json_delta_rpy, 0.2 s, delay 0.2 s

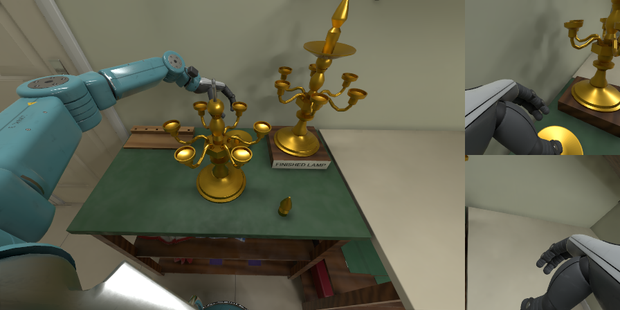R 455 -332 295, 6 12 -99, 91 -41 0, 52, tips 15 13 124, 24 80 125, 6 80 125. L 656 282 152, -13 -59 -80, -98 22 0, 44, tips 15 -17 124, 24 -77 126, 6 -77 126. Base. Camera 172 34 487, 63 30 -72, 43 -90 0

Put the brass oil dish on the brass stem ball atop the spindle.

{"right": {"grip": 0.54}, "left": {"position": {"x": 4.2, "y": -2.4, "z": -27.4}, "rotation": {"roll": -1.5, "pitch": 0.0, "yaw": 2.4}}}
